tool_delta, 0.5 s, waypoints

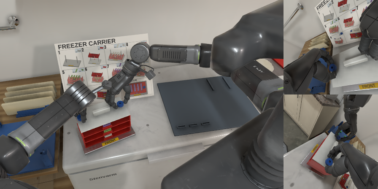R -86 642 620, 0 100 0, -87 0 -49, 29, tips 15 25 125, 24 68 126, 6 69 125, -10 40 66, -21 39 59. L -230 641 550, 0 100 1, 63 0 -77, 29, tips 15 -25 124, 24 -69 126, 6 -69 125, -10 -40 66, -21 -39 59. Base. Camera 782, 0 69 72, 100 0 0

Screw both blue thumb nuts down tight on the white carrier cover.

R500501501500500455489t500503500i500493500m500492500r500500499l501500500 L500500501500499456492t500500500i500509500m500508500r500500499l500500500 B500500500
